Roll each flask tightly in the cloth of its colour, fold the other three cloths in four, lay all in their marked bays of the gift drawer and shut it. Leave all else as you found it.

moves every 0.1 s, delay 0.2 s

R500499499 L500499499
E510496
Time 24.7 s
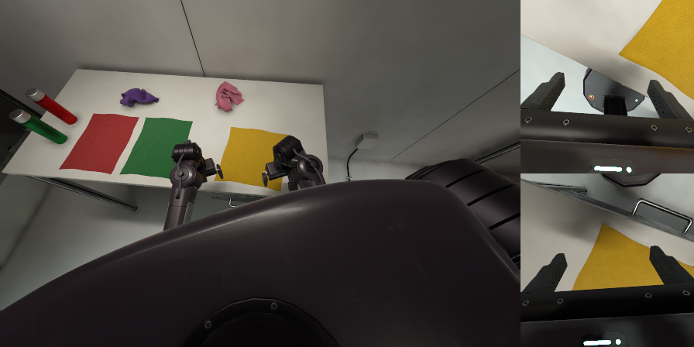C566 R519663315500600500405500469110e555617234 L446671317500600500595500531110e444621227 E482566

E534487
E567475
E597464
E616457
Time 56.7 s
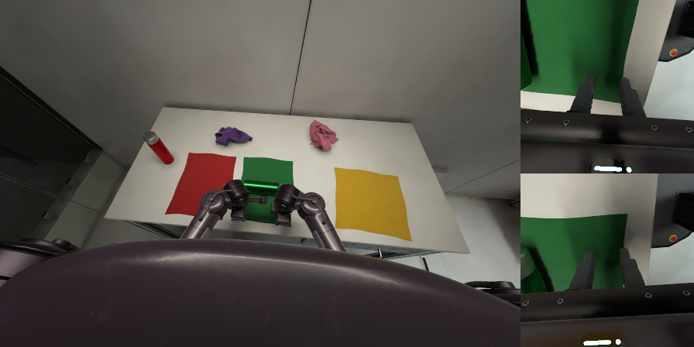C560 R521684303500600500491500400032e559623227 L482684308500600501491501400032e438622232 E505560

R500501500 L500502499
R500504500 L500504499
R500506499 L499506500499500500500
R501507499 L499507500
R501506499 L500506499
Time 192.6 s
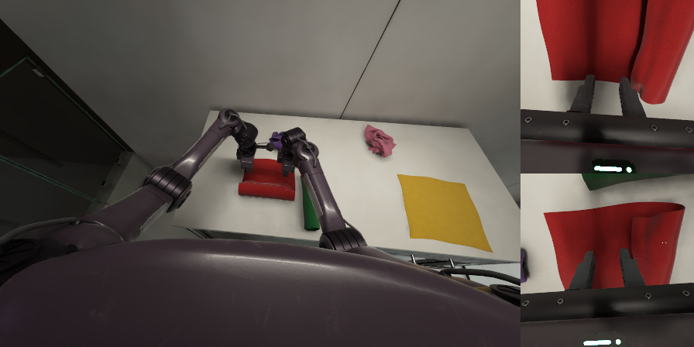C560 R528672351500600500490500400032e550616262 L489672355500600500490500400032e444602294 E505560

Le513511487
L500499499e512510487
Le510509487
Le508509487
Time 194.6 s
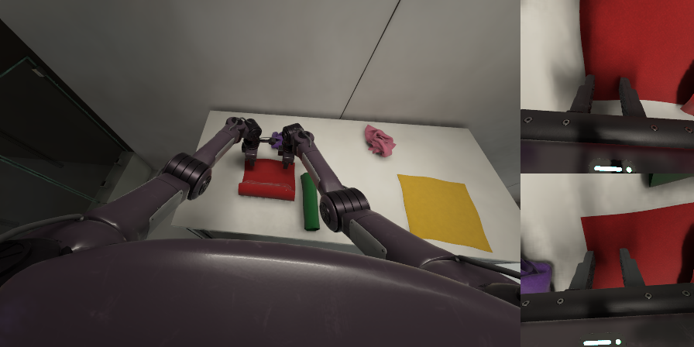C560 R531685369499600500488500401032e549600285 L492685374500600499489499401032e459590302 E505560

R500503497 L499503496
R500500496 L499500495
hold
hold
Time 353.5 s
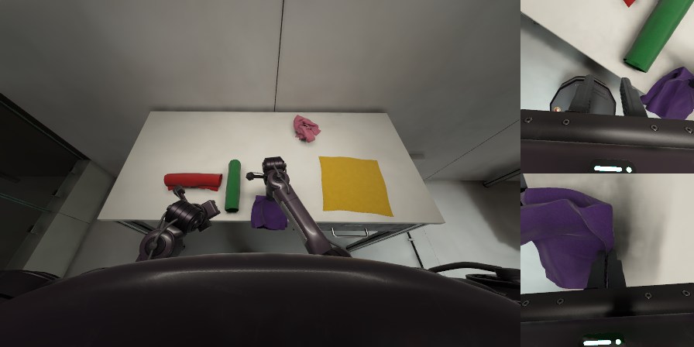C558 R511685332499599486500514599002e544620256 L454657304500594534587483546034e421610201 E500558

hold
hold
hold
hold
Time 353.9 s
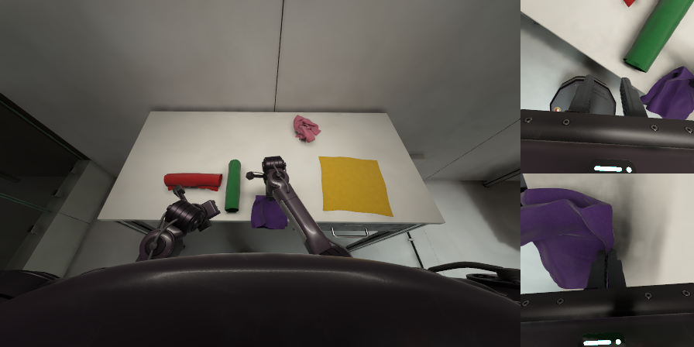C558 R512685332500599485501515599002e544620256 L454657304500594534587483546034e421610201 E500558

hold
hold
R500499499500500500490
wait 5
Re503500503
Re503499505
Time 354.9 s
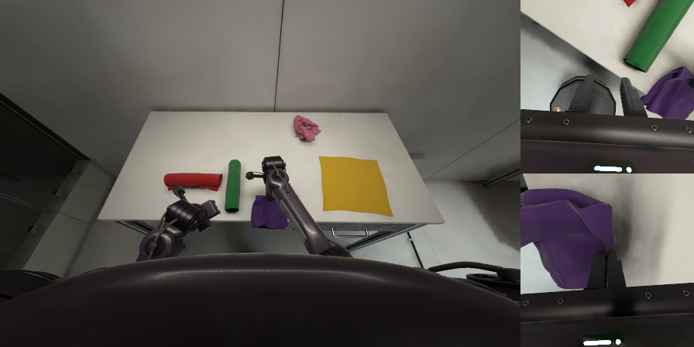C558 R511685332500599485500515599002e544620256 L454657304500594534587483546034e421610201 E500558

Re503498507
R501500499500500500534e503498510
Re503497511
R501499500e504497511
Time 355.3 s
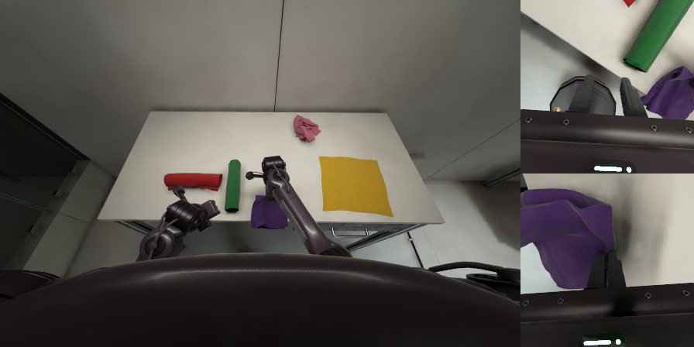C558 R511685332500599485501515599002e544620257 L454657304500594534587483546034e421610201 E500558

R501499502e504497511
R501499503e505497512
R501499503e505497511
R501499504e505496513
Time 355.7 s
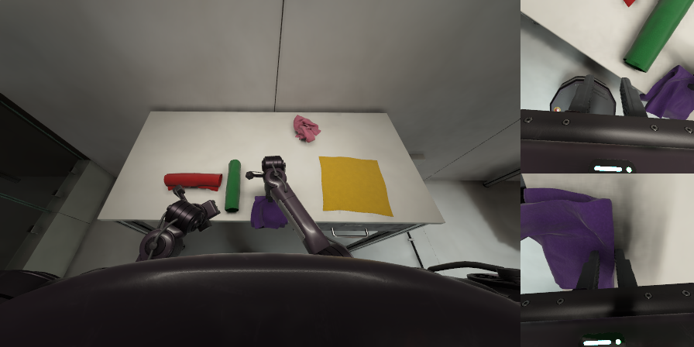C558 R511685333500599485500515599035e544619258 L454657304500594534587483546034e421610201 E500558

R501499506e506496514
R501499507e506496515
R502498505e505495515
R503498505e503495514
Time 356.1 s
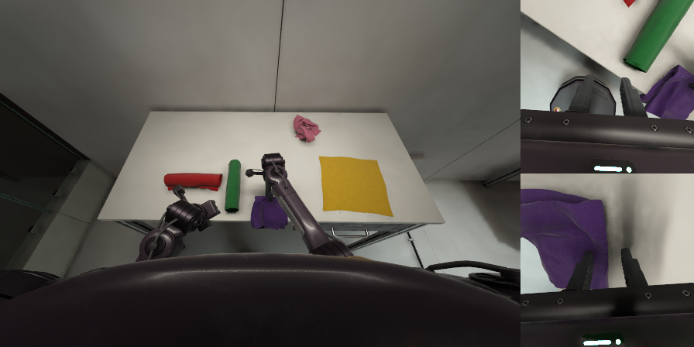C558 R511685336501599485500515599036e544618261 L454657304500594534587483546034e421610201 E500558

R502498506e501496512
R501499506e499496510
R500499505e500496508
R500499505
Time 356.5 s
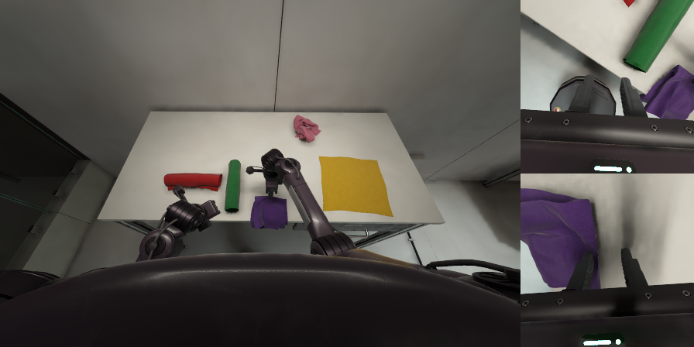C558 R512685339500599486500514599036e544616266 L454657304500594534587483546034e420610201 E500558

R501499504
R501499503
R501499502
hold
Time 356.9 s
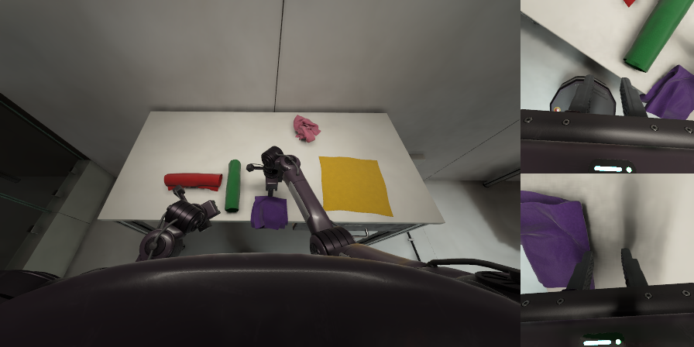C558 R512685341500599485500515599036e544615268 L454657304500594534587483546034e421610201 E500558

R501499499
hold
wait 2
R501499499
R501497500502500500500
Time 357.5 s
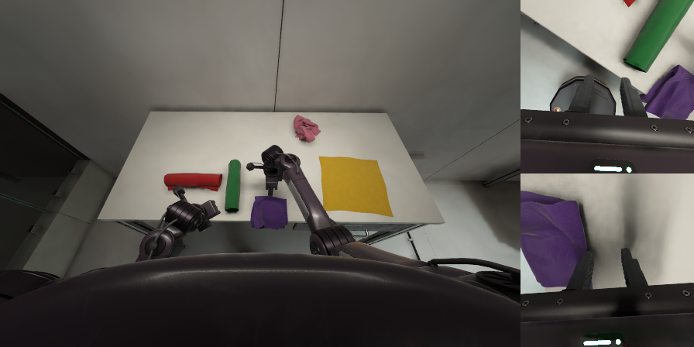C558 R512685342500599485500515599036e544615269 L454657304500594534587483546034e420610201 E500558

R501494500504500500500
R501490500507500500500
R502486501510500500500
R503483502513500500500
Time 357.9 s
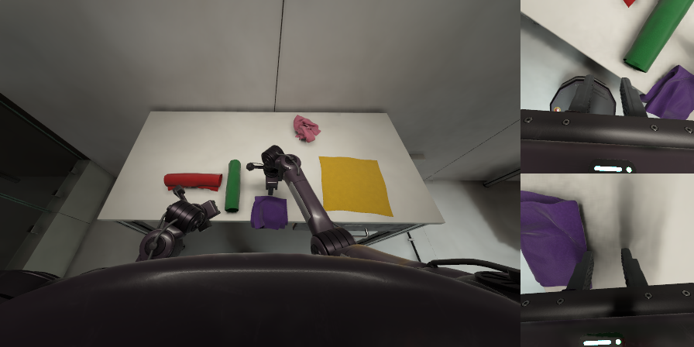C558 R512682342500600492500508600036e546617265 L454657304500594534587483546034e421610201 E500558

R505481503516500500500
R509480502517497500500
R515481500516495499500
R525484498514494499500
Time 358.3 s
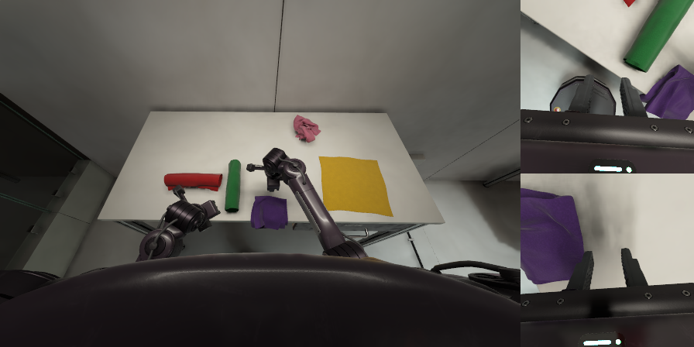C558 R514674344500599515499485599036e556621257 L454657304500594534587483546034e421610201 E500558

R534487497512493499500
R537489496510493498500e537497483
R535491496509495498500
R530493497507496499500
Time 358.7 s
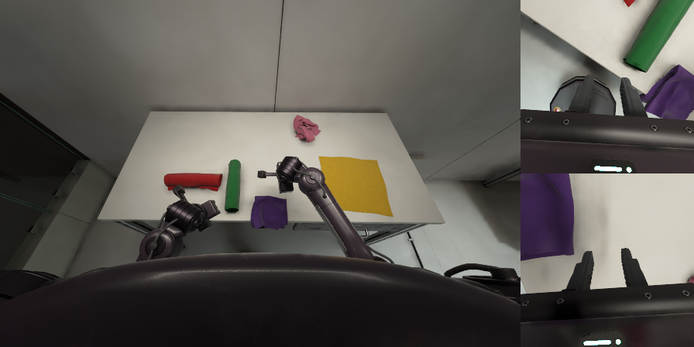C558 R527668343500594534488467593036e572621249 L454657304500594534587483546034e421610202 E500558

R524495497505497499500
R516497498504498499500
R509498498
R504499499
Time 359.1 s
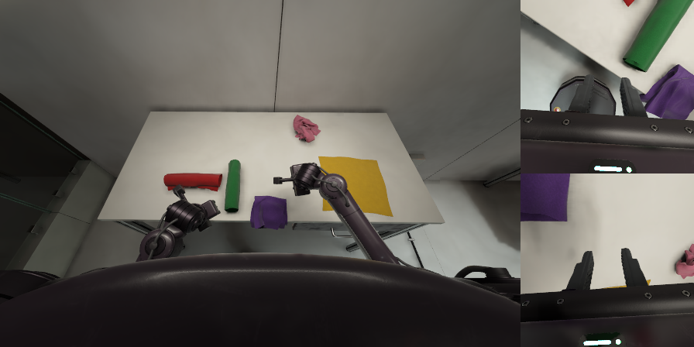C558 R538666342500591542483459589036e583618243 L454657304500594534587483546034e420610202 E500558

R501500499500500500500
hold
hold
R498499497500500500504
R495499495499501500500
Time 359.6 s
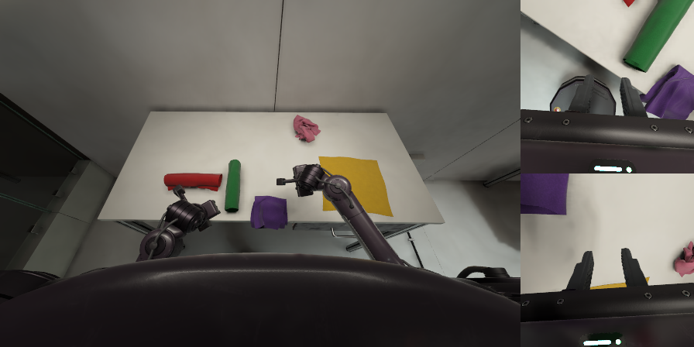C558 R539666342500591542483458589036e583618242 L454657304500594534587483546034e420610202 E500558

R490500492497502501500
R484502489496502501500
R478504485494503501500
R475505483493504501500
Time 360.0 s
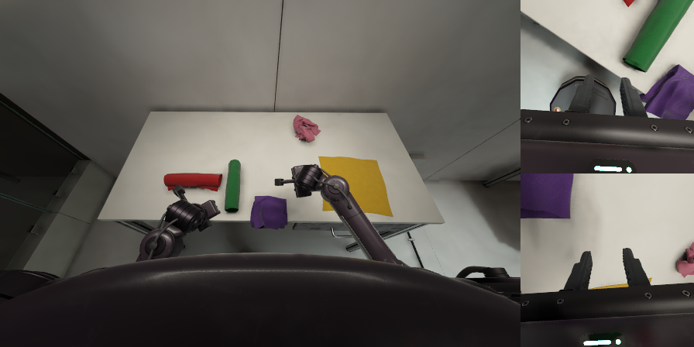C558 R535666340500592540485461591040e579620242 L454657304500594534587483546034e420610202 E500558

R473507482492505501500
R473509482492505501500
R473511482491505501500
R474513482491505501500
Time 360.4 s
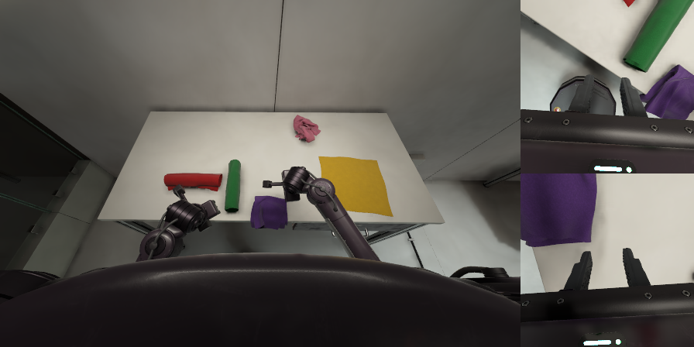C558 R524669333500596529492471595040e570622242 L454657304500594534587483546034e420610202 E500558

R474514482491504501500
R475515483490504501500
R477517485490503501500
R481519486490501501500
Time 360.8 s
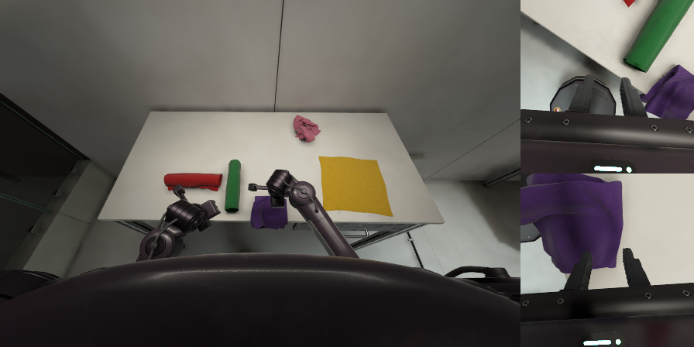C558 R512675325501599515499485599040e560623243 L454657304500594534587483546034e420610202 E500558

R489520491492500500500
R496518495495500500500
R500513498
R501508499
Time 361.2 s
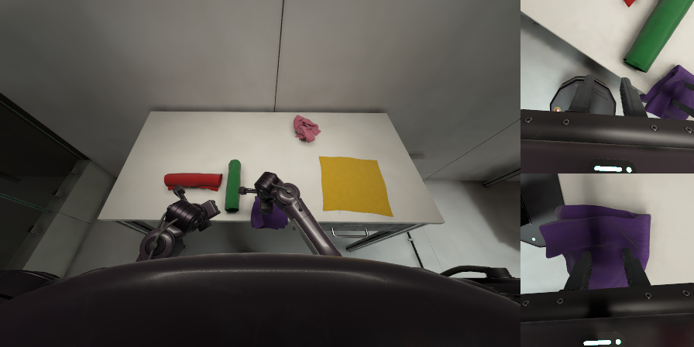C558 R506684321501600501501499600040e554623245 L454657304500594534587483546034e421610202 E500558

hold
hold
hold
hold
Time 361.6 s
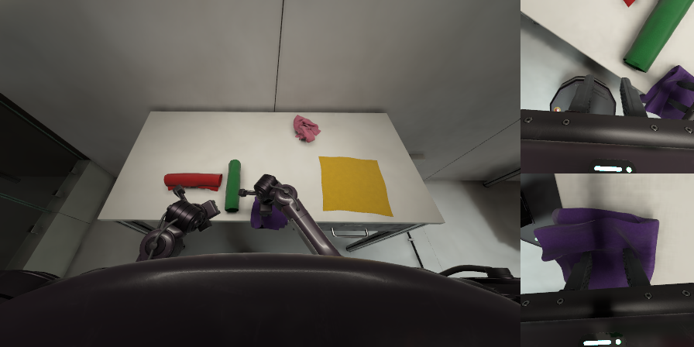C558 R505687320500600500501500600040e554623246 L454657304500594534587483546034e421610202 E500558

hold
R501500499
R501501499
R501502499
R500502500
R500502499
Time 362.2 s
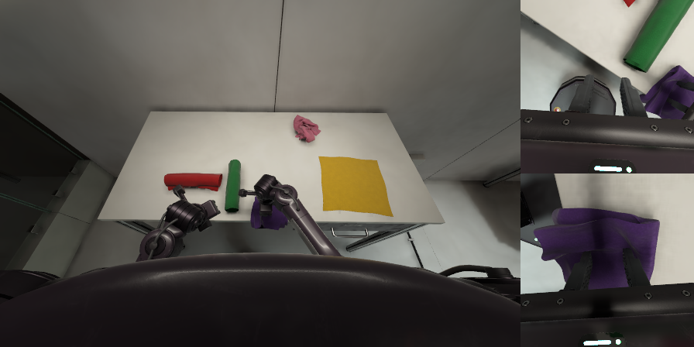C558 R505688320500600501501499600040e554623246 L454657304500594534587483546034e421610202 E500558

R501502499
R501502499
hold
hold
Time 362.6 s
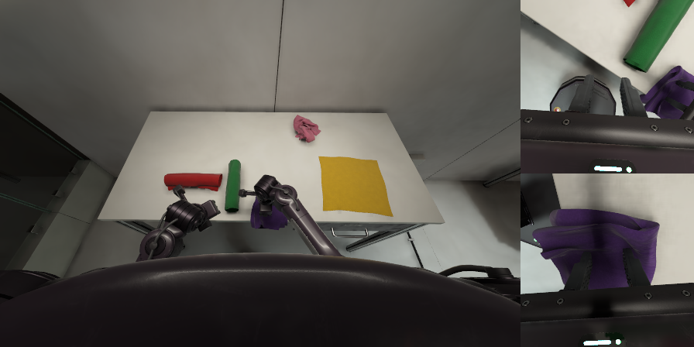C558 R505688321500600501501499600040e554623246 L454657304500594534587483546034e421610202 E500558

hold
R501501499500499500500
R501502499500498500500
R500502499500496500500
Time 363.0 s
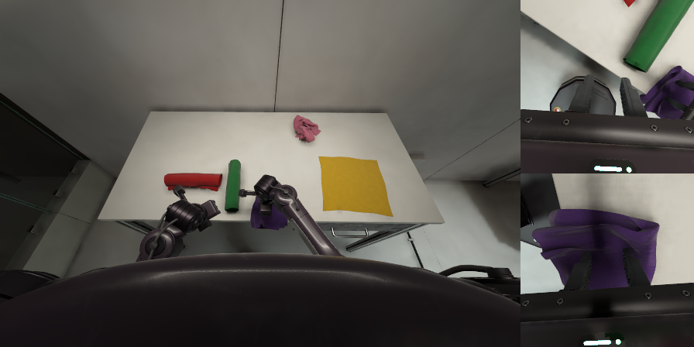C558 R505688321500600501500499600040e554623246 L454657304500594534587483546034e421610202 E500558

R500502500499493500500
R501502501499490500500
R501502501500488500500
R500502501500486500500
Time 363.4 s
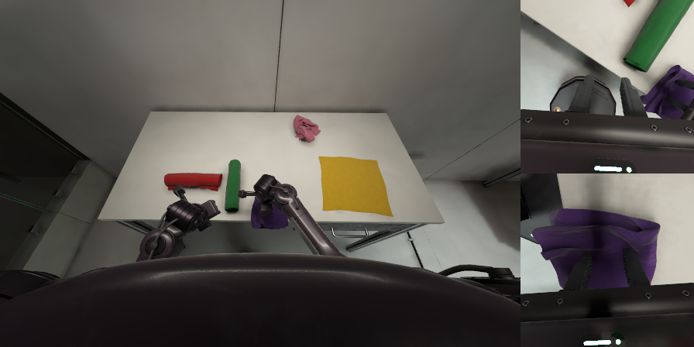C558 R505689321500600500490500600040e554623247 L454657305500594534587483546034e421610202 E500558

R500502501499485500500
R501502501499485500500
R501502500500484500500
R500502499500484501500
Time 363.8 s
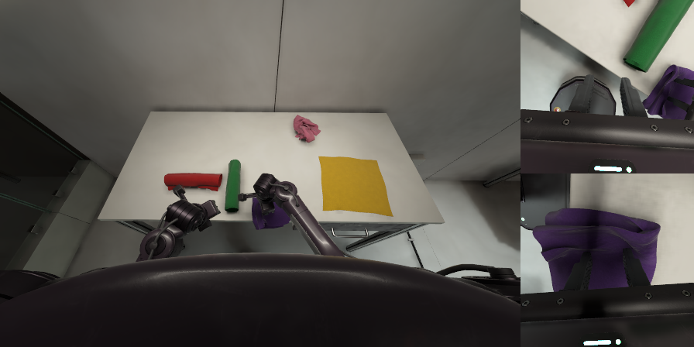C558 R505689322500600500469500595040e554622249 L454657305500594534587483546034e421610202 E500558

R500502499499485501500
R500502499499485500500
R500502498500484500500
R500502497500484500500
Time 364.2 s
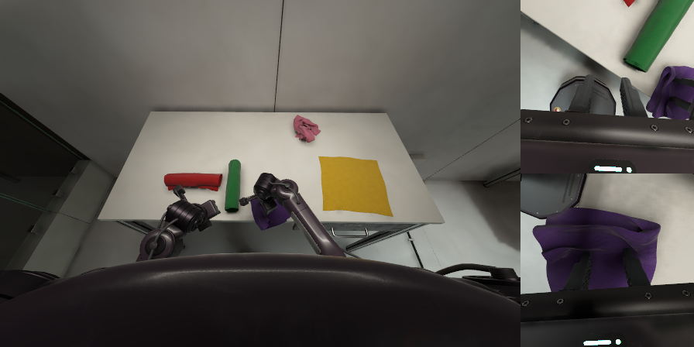C558 R505689322500600500448500585040e554622251 L454657304500594534587483546034e421610202 E500558

R500502497499484500500
R500502497499485500500
R500503496500485500500
R501502495500484500500
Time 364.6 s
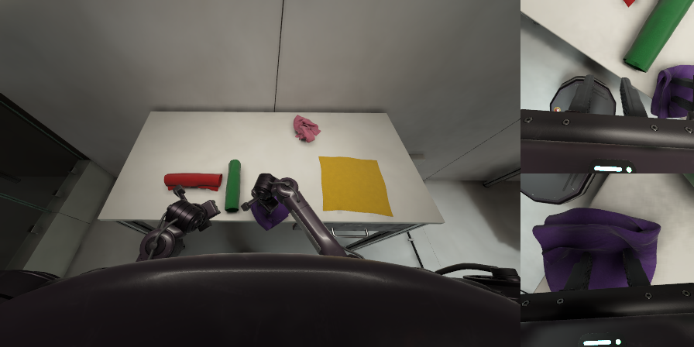C558 R504689322500600500429500571040e554622252 L454657304500594534587483546034e421610202 E500558

R501502495499484500500
R501502495499485500500
R501502495499485500500
R501502494500484499500
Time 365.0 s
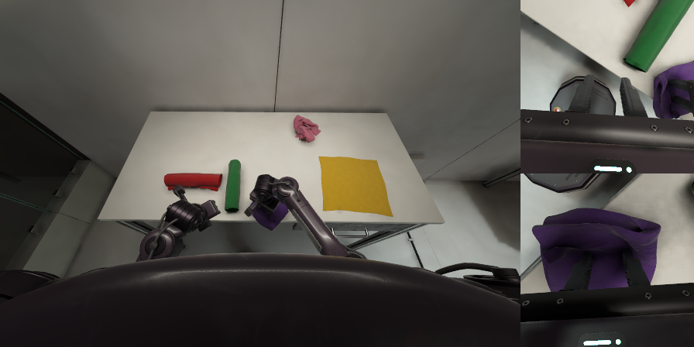C558 R504689320500600500415500552040e555622252 L454657304500594534587483546034e421610202 E500558

R501502493500484499500
R501502492499485500500
R501502491499485500500
R501502490499485500500
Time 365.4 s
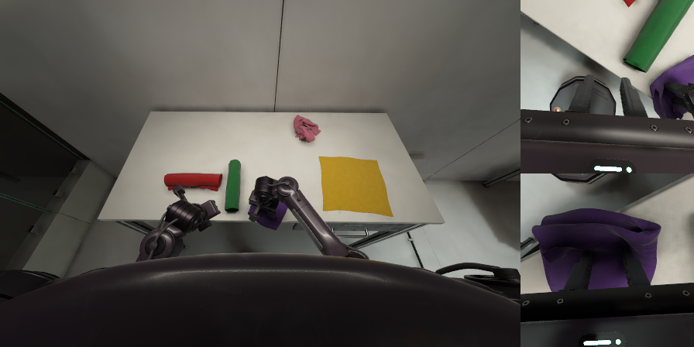C558 R504689318500600500405500531040e556622253 L454657304500594534587483546034e421610202 E500558

R501502490499485500500
R501502490500486500500
R501502491500488500500
R501503492499491499500
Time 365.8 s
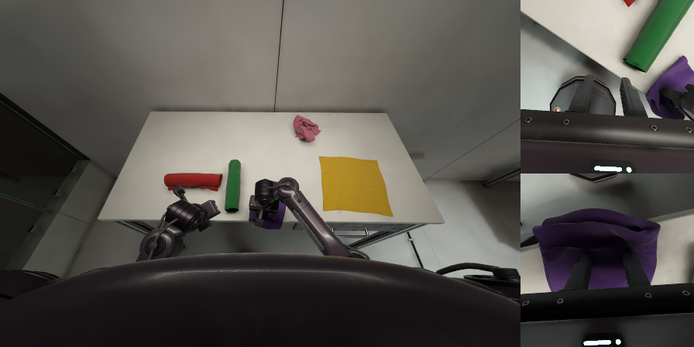C558 R504689315500600500400500510040e557622252 L454657304500594534587483546034e421610202 E500558

R501502494499494499500
hold
hold
hold
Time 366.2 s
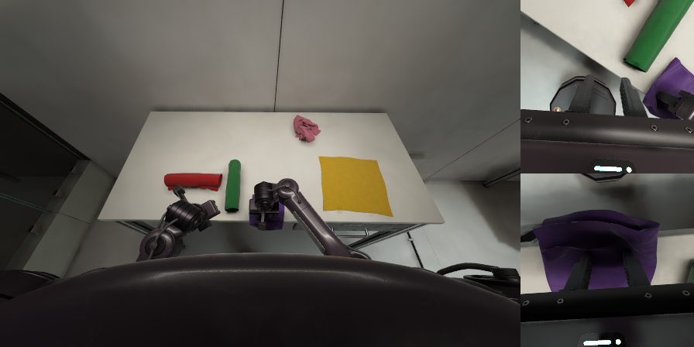C558 R504689313500600500400500500040e558622252 L454657304500594534587483546034e421610202 E500558

hold
R501502497500499500500
R501503496500498500500
R502503495499498500500
R502502494499497500500
R502502494
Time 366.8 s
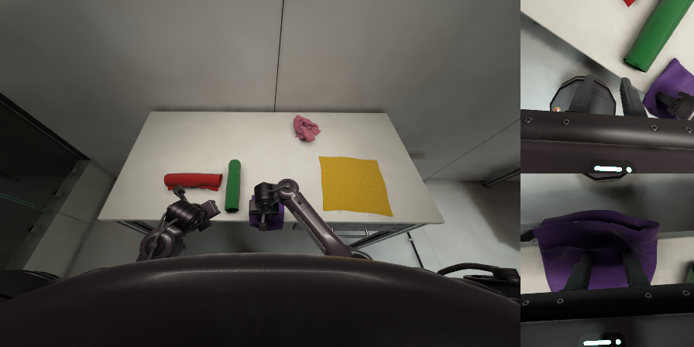C558 R504689313500600500400500498040e558622252 L454657304500594534587483546034e421610202 E500558

R502502495500498500500
hold
R501502497499499499500
hold
